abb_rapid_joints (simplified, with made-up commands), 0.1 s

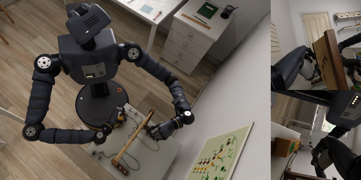R joints 75 23 -95 96 -24 54 20, 359 128 840, -3 92 -39, -99 4 16, 7, tips 17 31 106, 18 63 108, 7 43 74, -10 40 66, -22 39 60. L joints 39 48 -19 91 134 -69 -41, 517 190 969, -11 -81 -57, -41 56 -72, 8, tips 18 -30 106, 18 -63 108, 6 -43 74, -10 -40 66, -21 -39 60. Torso joints 550. Base. Camera 645 14 1791, -40 20 -89, 28 96 9
T_ROB_R: MoveAbsJ [74.6,23.5,-94.5,96.1,-24.1,53.9,19.6], v10, fine, tool0;
T_ROB_R: g_MoveTo 7.4;
T_ROB_R: Set_thumb [17.4,30.8,106.4];
T_ROB_R: Set_index [17.9,62.9,107.7];
T_ROB_R: Set_middle [6.5,43.4,74.1];
T_ROB_R: Set_ring [-10.1,40.3,66.0];
T_ROB_R: Set_little [-21.6,38.8,59.5];
T_ROB_L: MoveAbsJ [38.5,48.0,-19.4,90.7,134.3,-68.8,-41.0], v10, fine, tool0;
T_ROB_L: g_MoveTo 8.0;
T_ROB_L: Set_thumb [18.1,-30.3,106.5];
T_ROB_L: Set_index [18.0,-63.2,107.9];
T_ROB_L: Set_middle [6.0,-43.4,74.0];
T_ROB_L: Set_ring [-9.8,-39.9,65.8];
T_ROB_L: Set_little [-21.2,-39.3,59.6];
Set_torso [549.8];
Set_base [0.0,0.0,0.0];

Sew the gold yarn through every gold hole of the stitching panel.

T_ROB_R: MoveAbsJ [75.8,24.6,-94.0,97.5,-23.7,54.1,20.6], v60, fine, tool0;
T_ROB_R: g_MoveTo 8.3;
T_ROB_R: Set_thumb [17.4,29.8,106.4];
T_ROB_R: Set_index [17.9,63.9,107.7];
T_ROB_R: Set_middle [6.5,43.5,73.5];
T_ROB_R: Set_ring [-10.2,40.4,65.7];
T_ROB_R: Set_little [-21.4,38.7,59.5];
T_ROB_L: MoveAbsJ [38.5,48.0,-19.4,90.8,134.2,-68.8,-41.0], v10, fine, tool0;
T_ROB_L: g_MoveTo 8.1;
T_ROB_L: Set_thumb [18.2,-30.2,106.5];
T_ROB_L: Set_index [18.0,-62.9,107.7];
T_ROB_L: Set_middle [5.8,-43.7,73.6];
T_ROB_L: Set_ring [-9.9,-40.2,65.5];
T_ROB_L: Set_little [-21.2,-39.5,60.0];
